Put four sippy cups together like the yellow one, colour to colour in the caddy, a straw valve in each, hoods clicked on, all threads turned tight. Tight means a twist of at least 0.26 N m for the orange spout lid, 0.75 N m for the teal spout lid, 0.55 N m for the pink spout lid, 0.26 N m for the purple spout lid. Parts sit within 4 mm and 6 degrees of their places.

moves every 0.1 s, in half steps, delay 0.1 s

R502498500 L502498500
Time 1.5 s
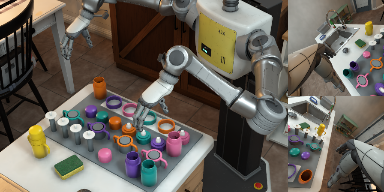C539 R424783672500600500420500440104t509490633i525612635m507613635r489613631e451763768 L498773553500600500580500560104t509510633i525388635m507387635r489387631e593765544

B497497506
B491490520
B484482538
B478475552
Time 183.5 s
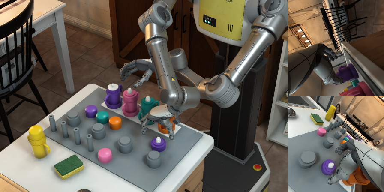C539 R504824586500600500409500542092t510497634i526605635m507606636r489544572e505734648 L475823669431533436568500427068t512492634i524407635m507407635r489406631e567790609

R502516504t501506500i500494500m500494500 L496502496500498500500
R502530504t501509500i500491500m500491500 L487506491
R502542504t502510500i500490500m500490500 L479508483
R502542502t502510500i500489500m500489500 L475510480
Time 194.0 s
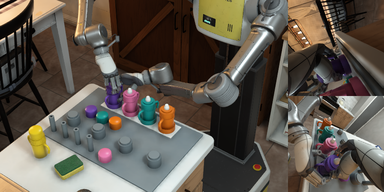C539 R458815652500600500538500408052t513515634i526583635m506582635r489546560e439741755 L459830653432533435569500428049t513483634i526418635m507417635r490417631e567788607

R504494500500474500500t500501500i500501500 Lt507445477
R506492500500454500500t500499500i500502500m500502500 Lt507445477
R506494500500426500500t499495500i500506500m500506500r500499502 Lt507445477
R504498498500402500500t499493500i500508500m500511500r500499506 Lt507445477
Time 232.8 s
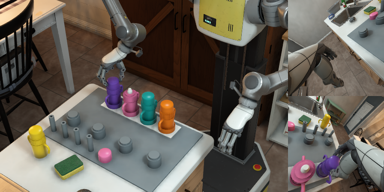C539 R458808653499600500404499474047t513518634i527581636m507581635r489547560e448700714 L569811561500600500563500577084t510499634i525399635m507399635r489399632e665718581

Rt500500499
R500492502t500497500i499505500m500504500
R500480504t499493499i499509499m500509499r500498505
R500468502t499492500i499510500m500511500r500497507
R500460498500498500500t499492500i499510500m500511500r500498508
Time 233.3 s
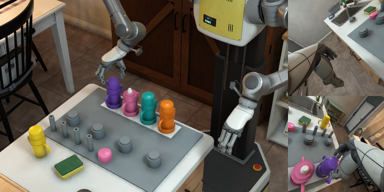C539 R458806653500600500404500474059t513514633i526589635m507588635r489545563e449699715 L569811561500600500563500577084t510499634i525399635m507399635r489399632e665718581

R499464478500494500500t499492500i499509500m500510500r500499506
R497480448500490498500t499492500i500510500m500510500r500500504
R495494416500484498500t499493500e513504451
R493500394500480500500i500503500m500503500r500500501
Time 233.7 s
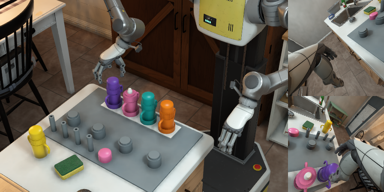C539 R457800645500600500405500468082t511504633i526601636m507602635r489544570e450696715 L569811561500600500563500577084t510499634i525399635m507399635r489399632e665718581

R493498382498476500500i500499500m500499500
R492498378498476500500m500498500
R492502378498476500500
R492508378496476500500
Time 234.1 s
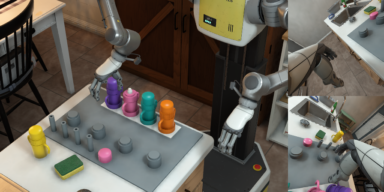C539 R455800619500600501412501453086t510500634i526602636m507602635r489543571e454700701 L569811561500600500563500577084t510499634i525399635m507399635r489399632e665718581

R492528378496476500500
R490554378496476500500
R491574384496476500500
R491584392496478500500
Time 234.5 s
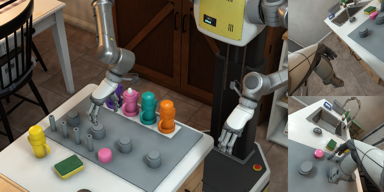C539 R454808592501600501422502438085t510500634i526601636m507601635r489543571e458713685 L569811561500600500563500577084t510499634i525399635m507399635r489399632e665718581

R494578412496482500500
R496564438496488502500
R498542464496492502500
R499522484
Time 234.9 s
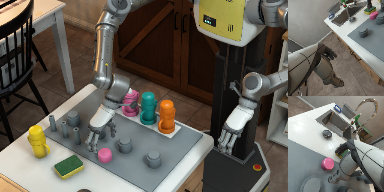C539 R452824574501600502430502429085t510500634i526601636m507601635r489543571e466733672 L569811560500600500563500577084t510499634i525399635m507399635r489399632e665718581

R500510498
hold
hold
hold
